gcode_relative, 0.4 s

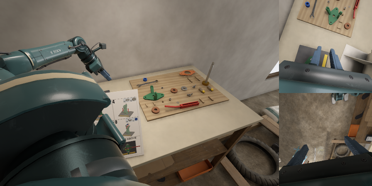R 357 -382 428, 0 0 -100, 0 100 0, 110. L 295 654 220, 49 -11 -86, -22 -98 1, 26. Base. Head 54 40. Camera 79 69 614, 45 62 -64, 81 -58 0

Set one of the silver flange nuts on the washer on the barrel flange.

T2 G91 G1 X91.5 Y-51.0 Z-37.4 A0.1 B-0.2 C-1.2 S26.0
